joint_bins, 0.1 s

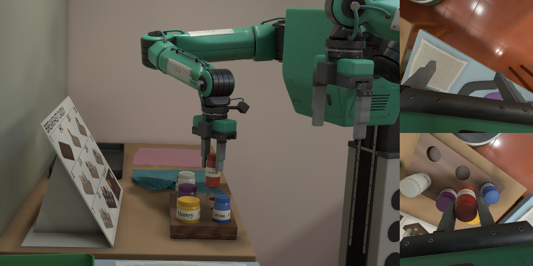R joints 84 17 -99 112 81 -82 74, 444 17 163, 0 0 -100, -37 93 0, 37. L joints 130 86 -116 111 97 -102 25, 448 515 356, 0 0 -100, 0 100 0, 110. Torso joints 706. Base. Camera 1140 1409 547, -42 -89 -19, -91 42 4

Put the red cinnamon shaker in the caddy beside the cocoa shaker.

123 129 124 131 121 131 131 74 128 128 128 128 128 128 128 255 128 128 128 128
